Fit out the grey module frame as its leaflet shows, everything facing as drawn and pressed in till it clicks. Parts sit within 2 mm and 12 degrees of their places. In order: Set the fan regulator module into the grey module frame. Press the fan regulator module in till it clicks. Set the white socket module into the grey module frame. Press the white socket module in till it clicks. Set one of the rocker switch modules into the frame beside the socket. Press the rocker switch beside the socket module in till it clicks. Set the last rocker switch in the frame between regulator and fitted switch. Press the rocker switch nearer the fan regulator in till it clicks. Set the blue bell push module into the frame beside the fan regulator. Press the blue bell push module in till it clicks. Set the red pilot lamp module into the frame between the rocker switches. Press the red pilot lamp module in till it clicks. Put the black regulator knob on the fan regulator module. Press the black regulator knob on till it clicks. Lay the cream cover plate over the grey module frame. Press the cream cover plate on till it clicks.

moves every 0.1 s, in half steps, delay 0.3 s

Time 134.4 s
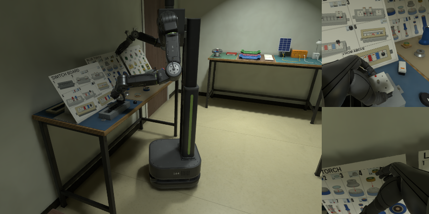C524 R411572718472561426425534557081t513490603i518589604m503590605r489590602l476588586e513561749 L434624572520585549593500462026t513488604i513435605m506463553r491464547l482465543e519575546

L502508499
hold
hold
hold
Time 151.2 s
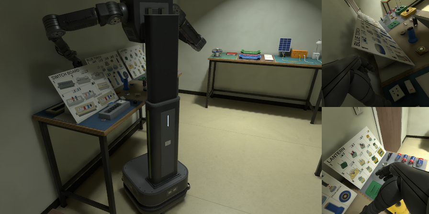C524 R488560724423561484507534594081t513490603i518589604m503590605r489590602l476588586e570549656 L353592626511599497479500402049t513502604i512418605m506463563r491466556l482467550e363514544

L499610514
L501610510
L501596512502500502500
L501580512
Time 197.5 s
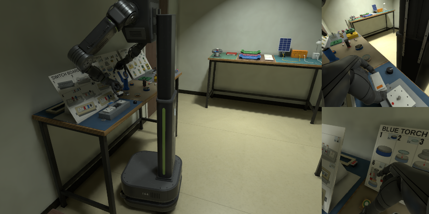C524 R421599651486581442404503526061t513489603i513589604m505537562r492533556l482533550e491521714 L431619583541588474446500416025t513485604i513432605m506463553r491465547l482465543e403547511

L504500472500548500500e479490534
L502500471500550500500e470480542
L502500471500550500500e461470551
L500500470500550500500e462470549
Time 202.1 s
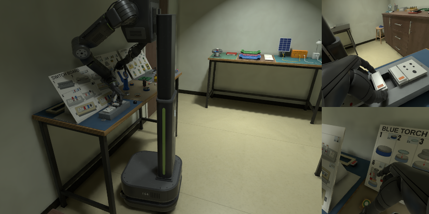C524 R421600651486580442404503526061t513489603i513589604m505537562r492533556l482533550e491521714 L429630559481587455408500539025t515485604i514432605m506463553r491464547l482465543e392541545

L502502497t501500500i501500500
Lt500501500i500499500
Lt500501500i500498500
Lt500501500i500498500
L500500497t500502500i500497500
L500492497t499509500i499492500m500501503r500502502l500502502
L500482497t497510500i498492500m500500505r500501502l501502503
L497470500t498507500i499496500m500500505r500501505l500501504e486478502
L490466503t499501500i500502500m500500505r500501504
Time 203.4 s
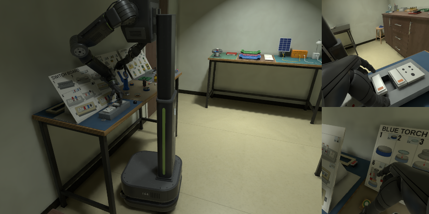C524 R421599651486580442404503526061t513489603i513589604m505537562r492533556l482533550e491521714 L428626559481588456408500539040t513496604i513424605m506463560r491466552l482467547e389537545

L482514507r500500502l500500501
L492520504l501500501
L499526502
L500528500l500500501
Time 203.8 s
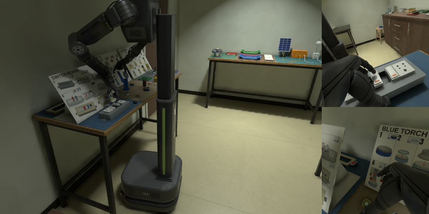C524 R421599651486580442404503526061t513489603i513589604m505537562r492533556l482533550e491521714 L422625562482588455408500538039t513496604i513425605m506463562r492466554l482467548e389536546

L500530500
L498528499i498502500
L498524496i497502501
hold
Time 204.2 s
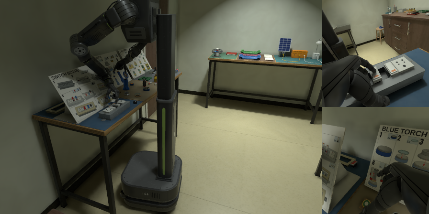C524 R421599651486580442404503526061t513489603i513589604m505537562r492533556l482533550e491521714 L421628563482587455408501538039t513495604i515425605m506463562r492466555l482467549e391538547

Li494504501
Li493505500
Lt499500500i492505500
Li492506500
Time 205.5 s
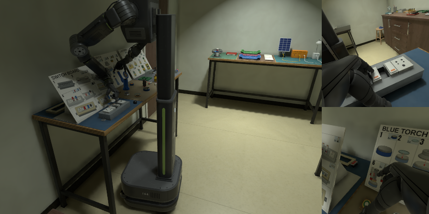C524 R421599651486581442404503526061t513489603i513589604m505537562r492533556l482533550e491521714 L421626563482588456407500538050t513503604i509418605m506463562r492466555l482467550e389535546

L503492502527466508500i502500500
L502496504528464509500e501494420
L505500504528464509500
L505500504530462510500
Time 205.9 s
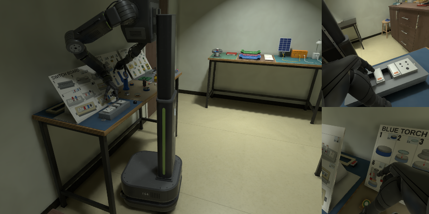C524 R421599651487580442404503526061t513489603i513589604m505537562r492533556l482533550e491521714 L421622564483591462404493527049t512503604i512419605m506463562r492466555l482467550e387532540

L503500502529462512500
L503500502530464510500
L503500502530464510500
L503500502530464510500
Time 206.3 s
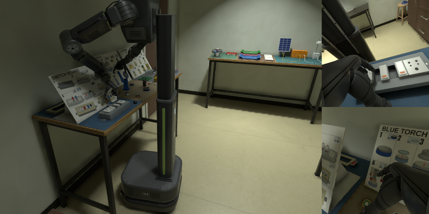C524 R421599651486580442404503526061t513489603i513589604m505537562r492533556l482533550e491521714 L422622565484596475401484501049t512503604i513418605m506463562r492466555l482467550e387531524

L505500504530464510500
L505502504530464510500
L505502504530464510500
L505502504529464512500
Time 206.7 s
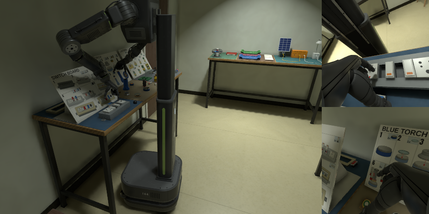C524 R421599651486580442404503526061t513489603i513589604m505537562r492533556l482533550e491521714 L422622566483598486404480480049t512503604i513418605m506463562r492466555l482467550e390530515

L506500505529464512500
L506502505530462510500
L506502505530462510500
L508502503530464510500
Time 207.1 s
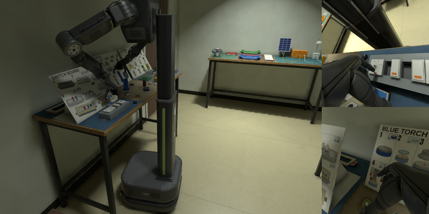C524 R421599651487580442404503526061t513489603i513589604m505537562r492533556l482533550e491521714 L422622568477597500413480455049t512503604i513418605m506463562r492466555l482467550e397531501

L508502503529464512500
L506502505529464512500
L506502505530464510500
L506504505530464510500
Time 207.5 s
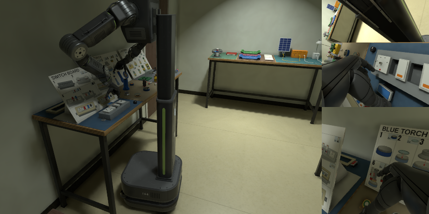C524 R421599650487580442404503526061t513489603i513589604m505537562r492533556l482533550e491521714 L423622570471595510426484434049t512503604i513418605m506463562r492466555l482467550e408534491

L504508505529466512500
L502514504524470511500
L499518504518476509500
L496520502512484507500
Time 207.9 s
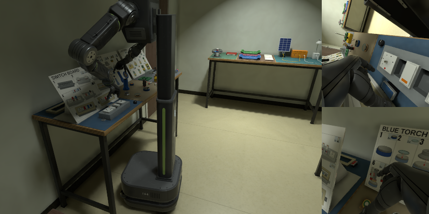C524 R421599650487581442404503526061t513489603i513589604m505537562r492533556l482533550e491521714 L423623571463591518442493419049t512503604i513418605m506463562r492466555l482467550e422539484

L495520504508490503500
L496516502
hold
hold
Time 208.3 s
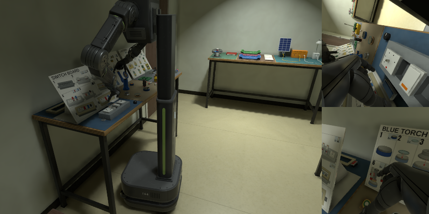C524 R421599650486581442404503526061t513489603i513589604m505537562r492533556l482533550e491521714 L422625572456587522454499411049t512503604i513418605m506463562r492466555l482467550e431544482

hold
hold
L499506502t500495500i500505500
L495512504
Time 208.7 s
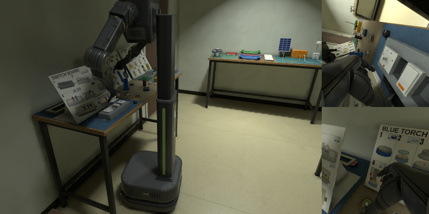C524 R421599650486581442404503526061t513489603i513589604m505537562r492533556l482533550e491521714 L422627572456587523455500411049t512503604i513418605m506463562r492466555l482467550e432544483

L489522507t500495500i500504500
L485530509499498502500t500496500i500504500
L483534509t500496500i500504500
L483534509t500496500i500504500
L487528507t500496500i500504500
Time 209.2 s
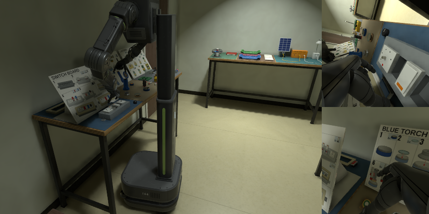C524 R421599650486581442404503526061t513489603i513589604m505537562r492533556l482533550e491521714 L421629573456587523455500411041t513497605i513424605m506463562r492466555l482467550e431546485

L491520505t500497500i500504500
Lt500497500i500504500
Lt500497500i500505500
L501500498t500496500i500505500
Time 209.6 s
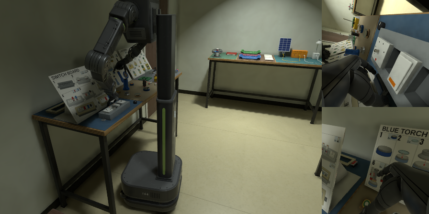C524 R421599651486581442404503526061t513489603i513589604m505537562r492533556l482533550e491521714 L418634575455587522456499410035t512493605i513428605m506463562r492466555l482467550e430549487

Lt500496500i500505500
Lt500498500i500503500
Lt501490499i501510498m500500499r500500498l501500499
Lt501482497i502517496m500500497l501500498
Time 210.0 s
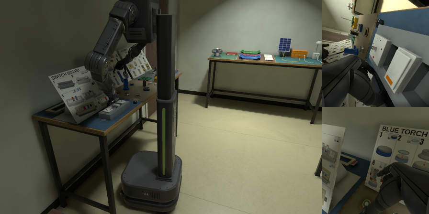C524 R421599651486581442404503526061t513489603i513589604m505537562r492533556l482533550e491521714 L417636575455587522456499410029t512490605i513434606m506463562r492466555l482467550e430550488

Lt501480497i502519496r500500497
Lt501479496i502520496m500500497l501500498
Lm500500497r500500498l500500498
Lt502479496r500500498
Lm500500497r500500498l500500498
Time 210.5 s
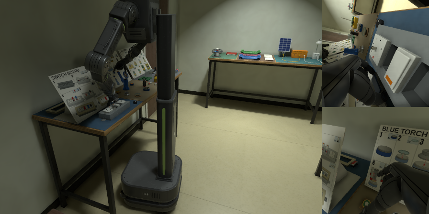C524 R421599650486581442404503526061t513489603i513589604m505537562r492533556l482533550e491521714 L417636575455587522456499410027t512489604i513436605m506463559r492466553l482467548e430550488

L501496498
L501488498m500500498r500500498l500499498
L501472498
L501452498t501480496m500499498r500499498l500499498
L501434498502496501500
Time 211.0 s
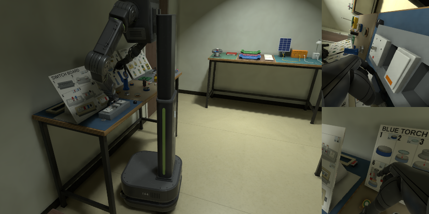C524 R421599651486581442404503526061t513489603i513589604m505537562r492533556l482533550e491521714 L417636575455587522456499410026t513488604i513435605m506463555r492466550l482467545e430550488

L504424498502490501500
L508432496501482498500
L512448494501472498500r500499499
L515468494500464500500
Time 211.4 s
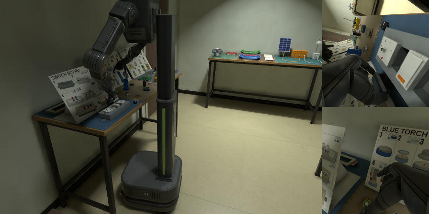C524 R421599651486581442404503526061t513489603i513589604m505537562r492533556l482533550e491521714 L417627575454586521457499410027t513488604i513435605m506462553r492465548l482465543e430545484

L516484492502456501500
L516494492500452503500
L516500489499450502500
L516502489499450502500
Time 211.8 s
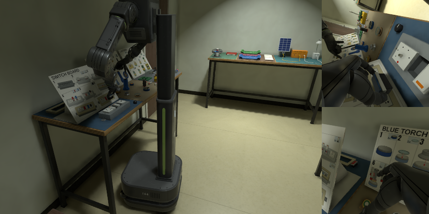C524 R421599650487581442404503526061t513489603i513589604m505537562r492533556l482533550e491521714 L419619574452587514471500404027t513488604i513435605m506462553r492465547l482465543e440546481

L516502489499450502500
L517502491500448500500
L517502491500448500500
L517502491499450502500
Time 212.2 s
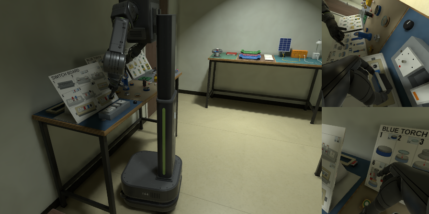C524 R421599650486581442404503526061t513489603i513589604m505537562r492533556l482533550e491521714 L421619572450587500499500400027t513488604i513435605m506462553r492464547l482465543e456550483

L516500492499450502500
L516500492499450502500e584512545
L515502491500450500500
L515502491499450502500
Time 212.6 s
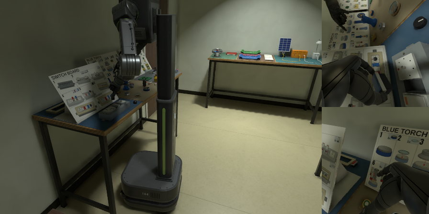C524 R421599650486581442404503526061t513489603i513589604m505537562r492533556l482533550e491521714 L423619570452587488524500403027t513488604i513435605m506462553r492464547l482465543e468552486

L515502491499450502500
L515502491500450500500
L515502491500450500500
L515502491500450500500
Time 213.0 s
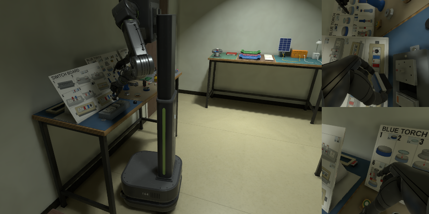C524 R421599651486581442404503526061t513489603i513589604m505537562r492533556l482533550e491521714 L426619568458587473553500415027t513488604i513435605m506462553r492464547l482465543e484554496

L515500491499450502500
L512502491500452500500
L512504491500456500500
L509508492500462500500
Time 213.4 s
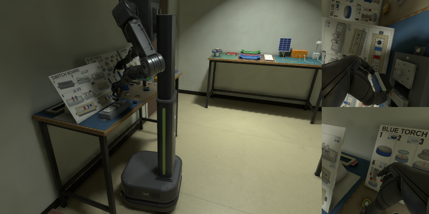C524 R421599651486581442404502526061t513489603i513589604m505537562r492533556l482533550e491521714 L429620566468587463575500434027t513488604i513435605m506462553r492464547l482465543e495555506

L508510493500470500500
L506510495498478499500
L502510497
L500508497
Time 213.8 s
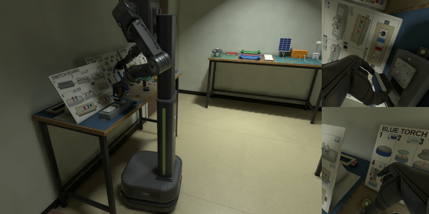C524 R421599651486580442404502526061t513489603i513589604m505537562r492533556l482533550e491521714 L431620565478587456589500455027t513488604i513435605m506462553r492464547l482465543e500555515

hold
hold
hold
hold
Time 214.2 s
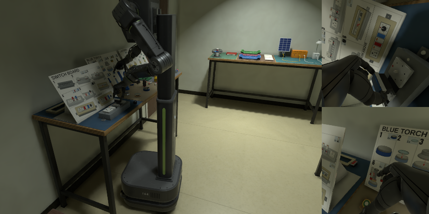C524 R421599651486580442404502526061t513489603i513589604m505537562r492533556l482533550e491521714 L431622565481587454592499461027t513488604i513435605m506462553r492464547l482465543e501556518

hold
hold
L498500499
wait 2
L501504498499500502500
L501508498
L501516498
L500522500499500502500e489510501
L500524500e482512497
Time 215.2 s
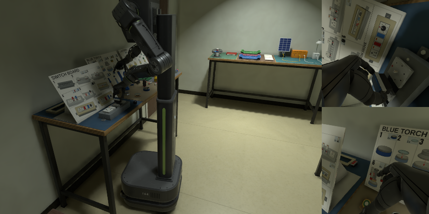C524 R421599651486580442404502526061t513489603i513589604m505537562r492533556l482533550e491521714 L431622565481587454592499461027t513488604i513435605m506462553r492464547l482465543e501556518

L500522500e479512494
L501518498e485508493
L500512497
L500508497
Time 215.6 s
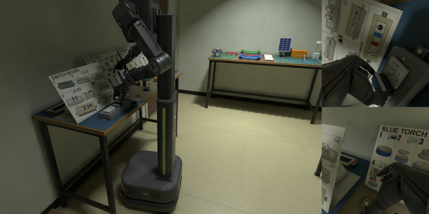C524 R421599651486580442404502526061t513489603i513589604m505537562r492533556l482533550e491521714 L431625565480586453592500461027t513488604i513435605m506462553r492464547l482465543e499557518

hold
hold
hold
L500508497
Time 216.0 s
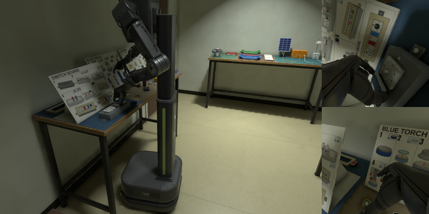C524 R421599651486580442404502526061t513489603i513589604m505537562r492533556l482533550e491521714 L431628565480586453592500461027t512488604i512435605m506462553r492464547l482465543e497558517

L500514497
L500522497
L501524498
L498514499
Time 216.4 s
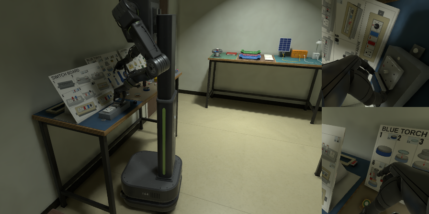C524 R421599651486580442404502526061t513489603i513589604m505537562r492533556l482533550e491521714 L431628565480586453592500461027t512488604i512435605m506462553r492464547l482465543e497558517

L500504497
hold
hold
hold
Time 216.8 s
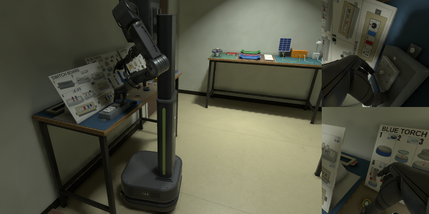C524 R422599651486580442404502526061t513489603i513589604m505537562r492533556l482533550e491521714 L432630565480586453592500461027t510488604i511435605m506462553r492464547l482465543e497559518

hold
L500502497t502490499i502510499
Lt500501500i500501500
L500500497i500499500
L500500497500500500500t500501500i500499500
Lt500502500i500498500
